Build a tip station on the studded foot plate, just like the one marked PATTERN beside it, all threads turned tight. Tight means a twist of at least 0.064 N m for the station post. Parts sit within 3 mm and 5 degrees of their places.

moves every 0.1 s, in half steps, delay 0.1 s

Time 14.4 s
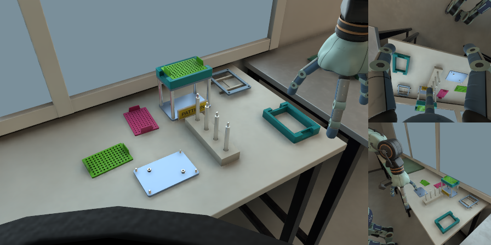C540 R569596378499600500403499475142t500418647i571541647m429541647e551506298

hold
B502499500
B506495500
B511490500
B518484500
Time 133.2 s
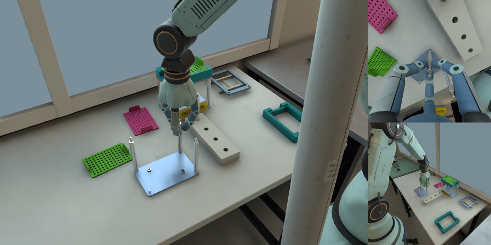C540 R493634406500600500576500435012t500487647i512507647m487507647e550513375

R500500500500504500500t500504498i494496497m504498498
R500500500500514500500t500506496i492495495m505497496
R500500500500554500500t500506497
R500498500500596500500t500506497i491495495m505497497
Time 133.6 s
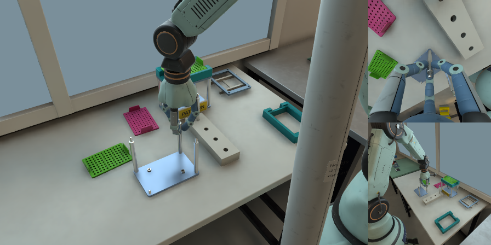C540 R493634406500600500569500427007t500488646i511506646m490506645e550513375

R500498500500614500500t500507497i490494495m506496497
R500498500500616500500t500508496i489494494m508495496
R500498500500618502500t500509495i487493492m509494494
R500498498500620502500t500511494i486492491m510494493
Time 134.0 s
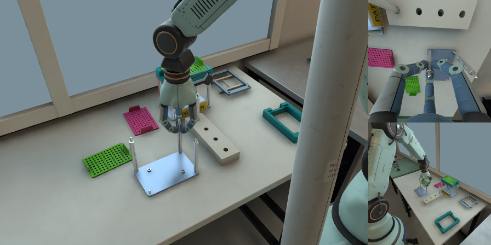C540 R493634406500600500492500400007t500489646i510506646m491506645e550513375

R500498498500620500500m511494493
R500498500500618500500m510494494
R500498500500616500500
R500498498500618500500
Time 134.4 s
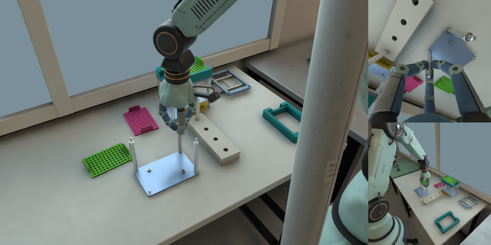C540 R493634406500600500417500444006t500489646i510506646m491505645e550513375

R500498498500620502500
R500498498500620502500
R500498498500620502500
R500498498500618500500
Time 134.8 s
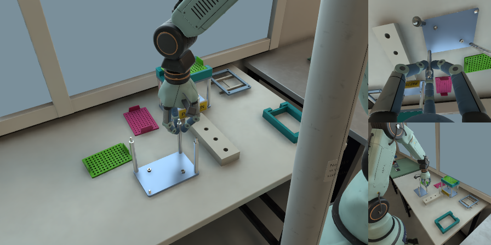C540 R494634406500600500404500529006t500489646i509506646m490505645e550513375

R500498498500620500500
R500498498500620502500
R500498498500618502500
R500498500500618502500
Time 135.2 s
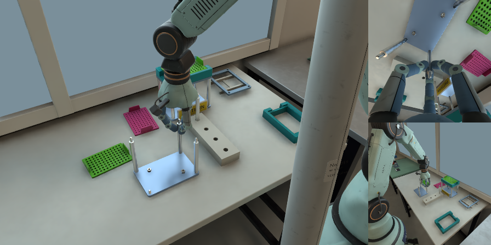C540 R494634406500600500463500593006t500489646i509506646m490505645e550513375

R500498500500618500500
R500496498500616500500
R500498498500616502500
R500498500500616502500
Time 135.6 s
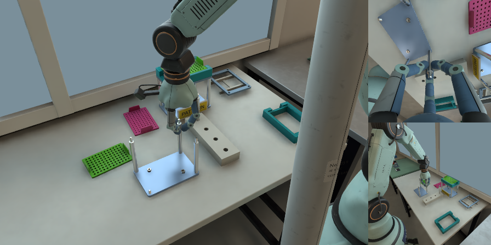C540 R494634406500600500549500587006t500489646i509506646m490506645e550514375

R500496500500616502500
R500498500500618500500
R500498500500620500500
R500496500500612500500
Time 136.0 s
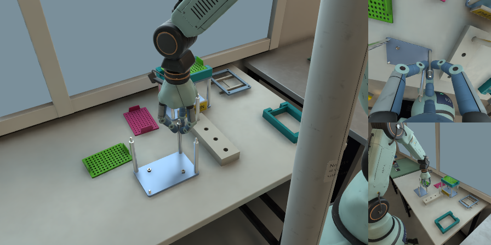C540 R494634406500600500598500518006t500489646i510506646m490506645e550513375

R500496498500570500500
hold
R500496500502504500500t500509496i488492493m508495496
Rt500508496i489493493m506496496
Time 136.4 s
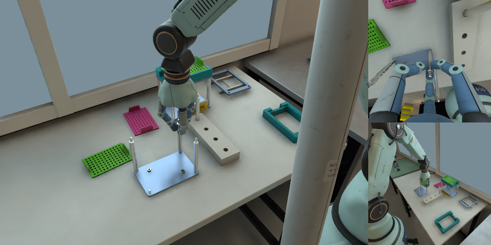C540 R494634406500600500597500475006t500489646i510506646m491506645e550514375

Rt500507496i490493494m505496497
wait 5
R500496500500498500500t500504498i495496497m503498498
R500496500500492500500t500500501i499500500m501500500
R500496500500474500500t500498500i502501500m498501500
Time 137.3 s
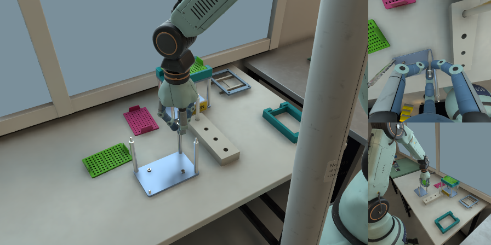C540 R494634406500600500597500476007t500489646i510506646m490506645e550513375

R500498500500452500500t500496500i504502500m497502500
R500500500500422500500t500494499i506503499m495503500
R500500500498396500500t500495500m495503501
R502500500498384498500m497502501
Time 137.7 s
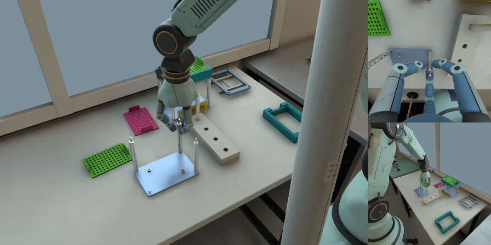C540 R493633406500600500599500512015t500485646i513508646m487508646e550513375

R502500500500382498500t500498501i502501501
R500500500500382500500
R500500500500380500500
R500500500500382500500
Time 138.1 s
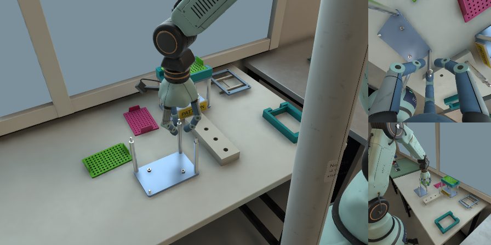C540 R494633406500600500554500584022t500481647i517510647m484509646e550513375

R500500500500384500500
R500500500500384498500
R500500500500380498500
R500500500500380500500
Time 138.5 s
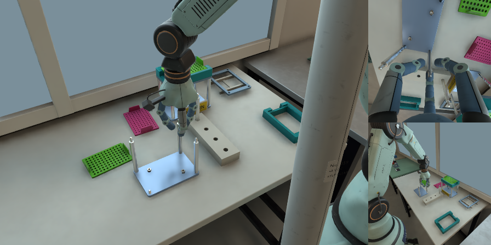C540 R494633406500600500468500595023t500481647i517510647m484509647e551513375

R500500500500382500500
R500500500500382498500
R500500500500382498500
R500500500500382500500
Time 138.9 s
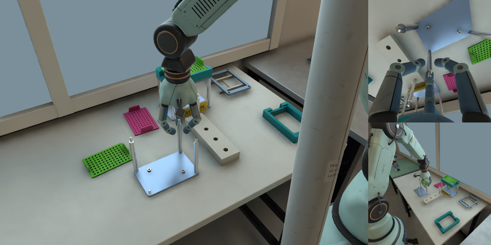C540 R494633406500600500406500534023t500481647i517510647m484509647e551513375

R500500500500380500500
R500500500500380498500
R500500500500390498500
R500500500500430500500
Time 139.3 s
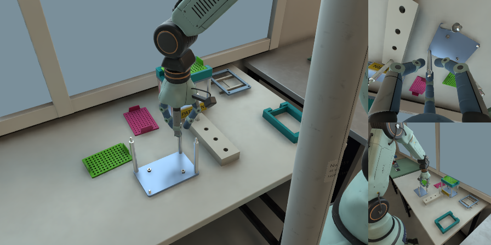C540 R494633406500600500414500448023t500481647i517510647m484509647e551513375

R500500500500476500500
hold
hold
hold
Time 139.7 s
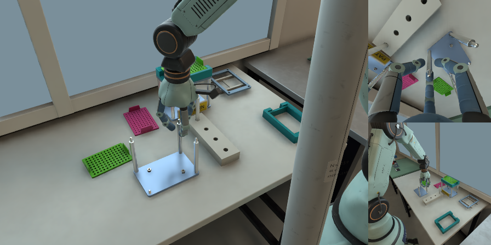C540 R494633406500600500434500425023t500481647i517510647m484509647e550513375

hold
R500502500
R500504500
hold
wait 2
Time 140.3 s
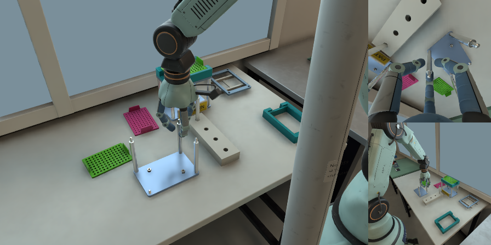C540 R494634406500600500434500425023t500481647i517510647m484509647e550513375

Rt500506500i495497500m504498500
R502500502
R502500502500502500500t500506500i495497500m504497500
R500500500500504500500t500506500i495497500m504497500
R500500500500504500500t500506500i495497500m504497500
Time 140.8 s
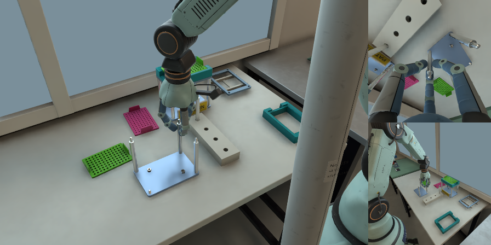C540 R494634406500600500434500425012t500487647i512507647m488507647e550513375

R500500500500512500500t500506500i495497500m505497500
R500500500500546500500t500504498i495497497m504498498
R498500500500582500500t500510494i487492491m513492492
R498500500500600502500t500517489i479488484m520488485
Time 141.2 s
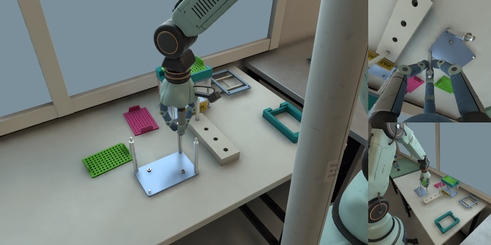C540 R494634406500600500418500443007t500490648i510506648m489507648e550513375

R498500500500604502500t500519489i477487483m522486484
R498498502500604500500t500518489i477488484m521487485
R499498504500602500500m520487485
R499498504500602502500
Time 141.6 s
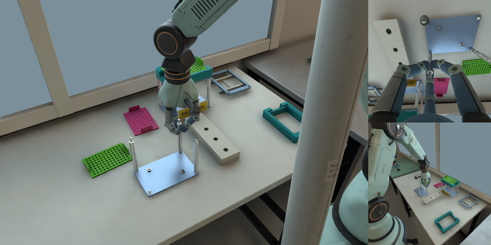C540 R494634406500600500402500518005t500490647i510505647m491506646e550514375

R501498504500598502500
R501498504500580500500
R501498504500556500500
R501498504502544500500
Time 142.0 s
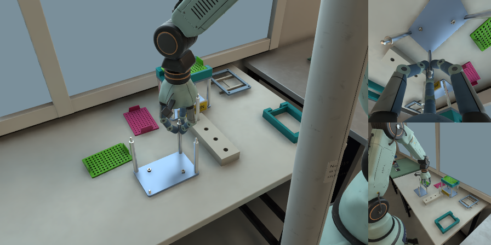C540 R494634406500600499432501574005t500490647i510505647m491506646e550514375

R501498504502542500500
R503498504500540502500
R503498505500540502500
R503498505500542500500i476490484m519487486
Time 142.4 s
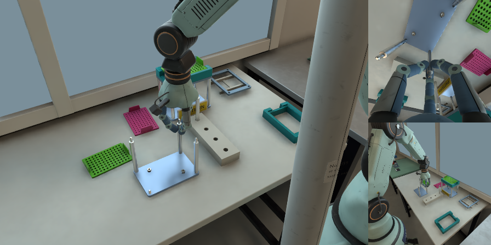C540 R494634406500600500459500591005t500490647i510504647m491506646e550513375

R503498504500542500500
R503498504500542500500
R503498504502542500500m517486486
R503498504502540500500
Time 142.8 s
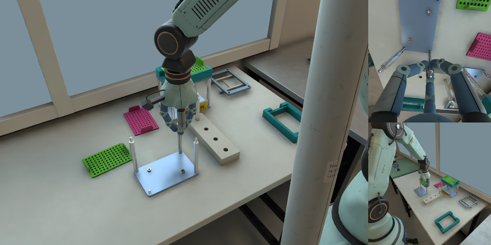C540 R494634406500600500490500600005t500490647i511503647m492506646e550513375

R503498504500540500500i475493484m516485487
R505498503500542500500
R505498503500542500500
R503498504500542500500t501519489i473496484
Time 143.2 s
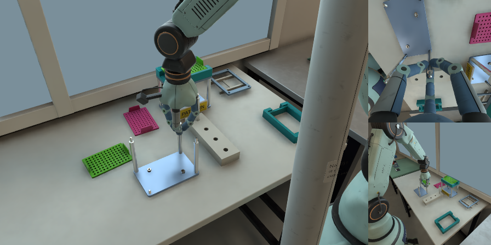C540 R494634406500600500521500598005t500490647i512501647m492506646e550513375

R503498504500542500500
R505498503502542500500t501519489i472497484m514484488
R505498503502542500500
R503498504500542500500t501519489i471498484m513483488
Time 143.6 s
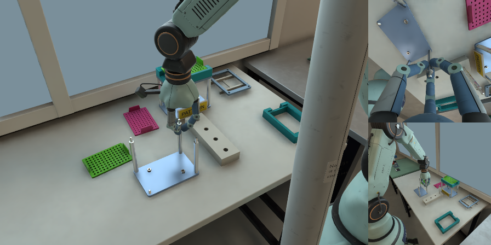C540 R494634406500600500551500586005t500490647i512501647m493506645e551513375

R503498504500542500500
R504498501500544500500t501519489i470499484m512481488
R504498501500542500500t501519489i470500483
R505498503500542500500t502519489m511480488
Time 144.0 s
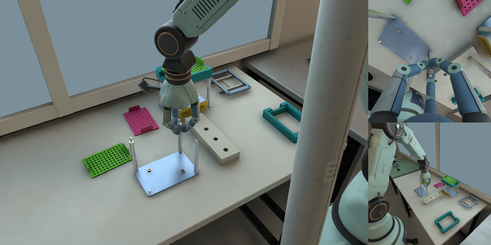C540 R494634405500600500575501566005t500490647i513501647m493506645e551513375

R505498503502542500500t502518489i468501483m513486489
R509498502500542498500t502516490i471499482m520498488
R510498500500542498500t500517490i475497485
R512498499500542498500
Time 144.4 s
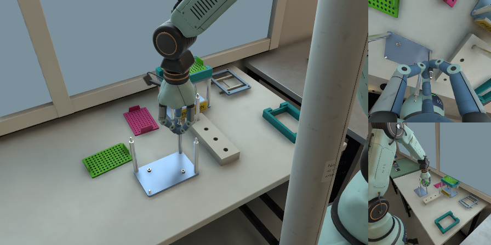C540 R493634406499600500592501539003t500491646i509501646m490496644e550513375

R512498498500542500500i474500485m520496488
R512498498500544500500
R512496498500542498500i475499485m520497488
R512496498500542498500
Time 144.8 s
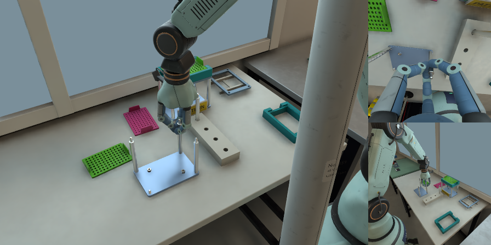C540 R493634406499600500600501508002t500492646i510499645m491497644e550513375

R512498498500540498500i474499485
R512498498500524498500i472503485m520493487
hold
Ri472504485m520492486
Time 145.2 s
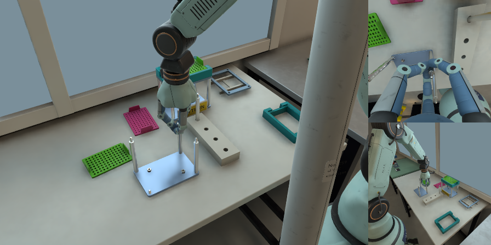C540 R493634406499600500599501485002t500493646i510498645m491498644e550513375

Ri478494486m521496488
R513496495i480493486m520496488
Rt500509494i487496491m513499493
R511498496500502498500t500496498i499507498m500507499
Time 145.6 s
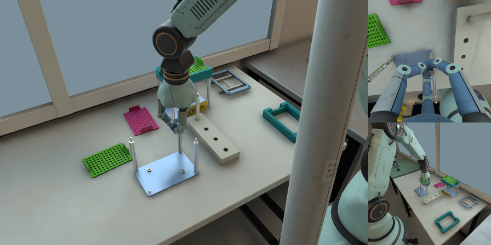C540 R493634406499600500599501485003t500492646i510497645m491497644e550513375

Rt500487500i509514501m490513502
R510496498t500487501i510515502m488514503
R506486499500484500500t500488502i510514503m488512504
R502474500500464500500t500495501i505505501m495506502
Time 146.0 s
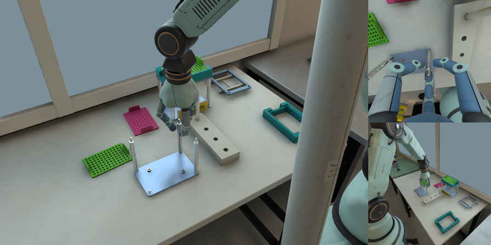C540 R495633406500600500599500485024t500479646i517509646m482508645e551513375

R500454500500438500500t500499500m500502500
R501442504500414498500i499499500m502500500
R508452521500402498500
R517468541500396498500
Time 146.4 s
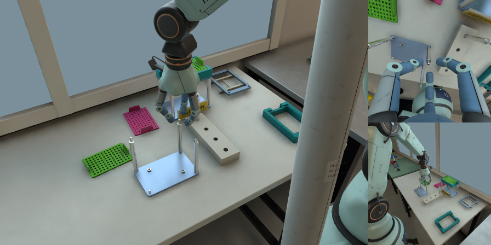C540 R495623406500600500593500537031t500477647i520512647m480512647e555510372

R523482561500390498500
R527490570500388498500
R527496570500392498500
R527500570500394500500
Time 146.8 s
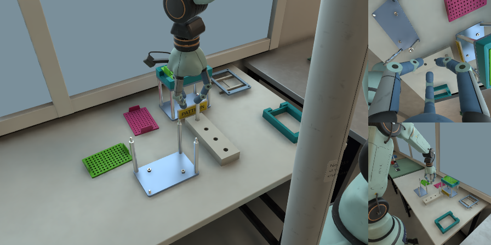C540 R500620419500600500537500593030t500477646i520512647m480512647e558510374

R527508568500396498500
R523516559500406498500
R518516545500426500500
R512512528502452500500
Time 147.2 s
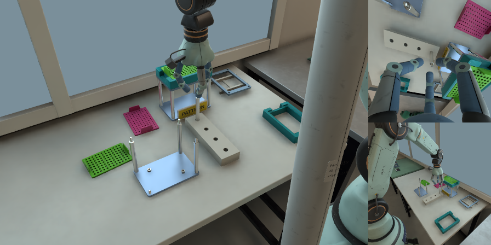C540 R505622433500600499466501594030t500477646i520512647m480512647e557513381

R505506513502474500500
R501502504
hold
hold
R500514500
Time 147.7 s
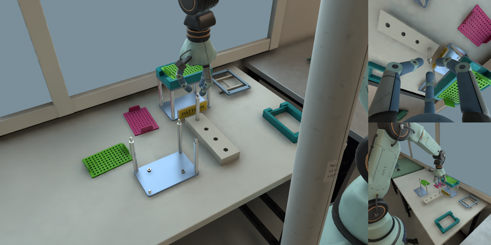C540 R506623436500600500451500587030t500477646i520512647m480511647e557514383

R500530500
R500540502
R500544500
R500540500
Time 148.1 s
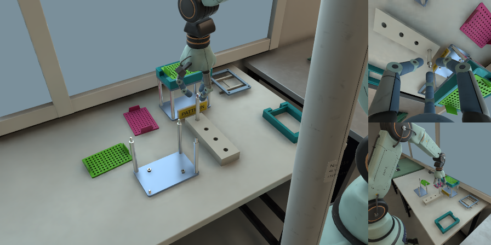C540 R506628436500600500451500587030t500477646i520512647m480511647e556516385

R500534500
R500520500
hold
hold
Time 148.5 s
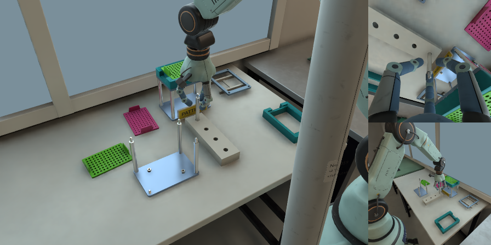C540 R506636436500600500451500587030t500477646i520512647m480511647e553519388

Rt500506500i495497500m506497500
Rt500512500i490494500m511494500
Rt500512500i490494500
Rt500503499i495497498m505497498
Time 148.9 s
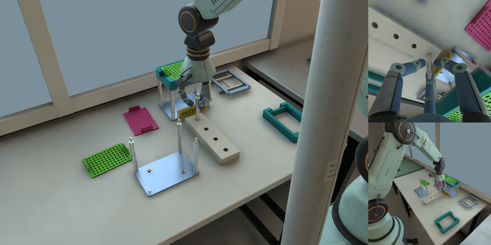C540 R506636436500600500451500587016t500485647i514508647m486508647e553519388

Rt500507496i489494494m510494494
Rt500511494i485491491m515491491
R500496500t500512495m515492492
R500484500
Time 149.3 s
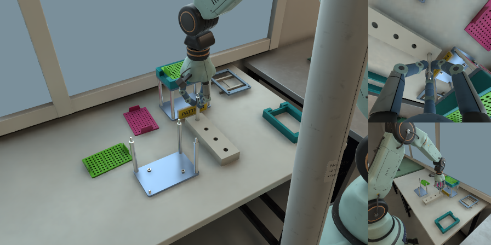C540 R506636436500600500451500587006t500488645i510506646m491505645e553519388

R500468500
R500458500i486492492
R500456498500496500500
R491468494500484500500
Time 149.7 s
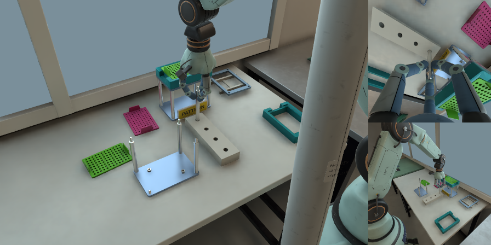C540 R506628436500600500451499587006t500489646i510506646m491505646e555516385

R479484488500466498500
R461492480500438498500
R449492472498414500500
R444490465498402500500
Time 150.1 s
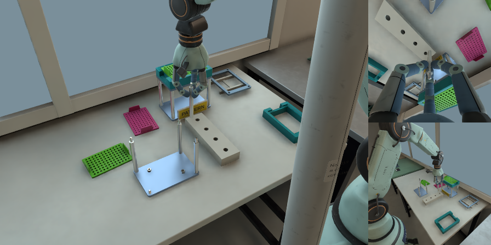C540 R500625433500600500423500564006t500489646i510506646m491505646e554516383

R444490459500396500500
R449494452500392500500
R458498447500394500500
R469500439500394500500
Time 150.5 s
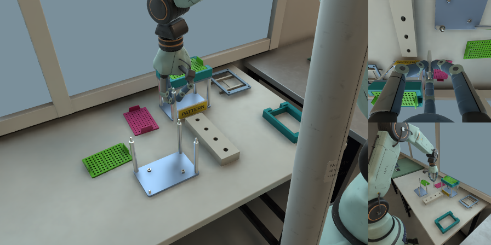C540 R489623423500600500400500491006t500489646i510506646m491505646e550516380

R476502434500392500500
R481504430500394500500
R483506428498394498500
R483508428498394498500
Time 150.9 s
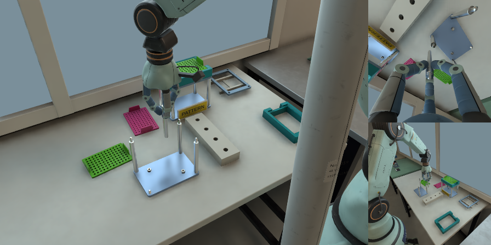C540 R483624408500600500438500421006t500489646i510506646m491505646e548514375

R483508428500392500500
R485506428500392500500i487491491
R485506428498392500500
R483508428498392500500
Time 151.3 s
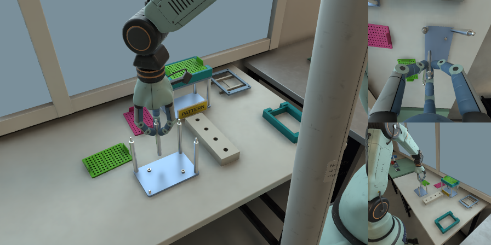C540 R480626392500600500515500401006t500489646i510506646m491505646e547513369

R483508428500392500500
R486506432500398500500
R487506437500408498500
R490504451500428498500
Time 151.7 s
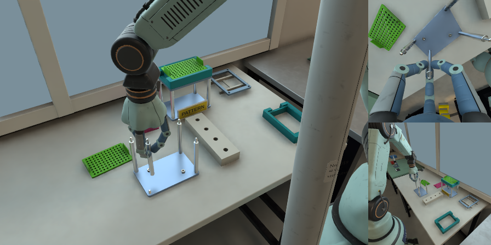C540 R477627377500600500581500441006t500489646i510506646m491505646e545512364

R493502469498452500500
R497500484498476500500
R499500496
hold
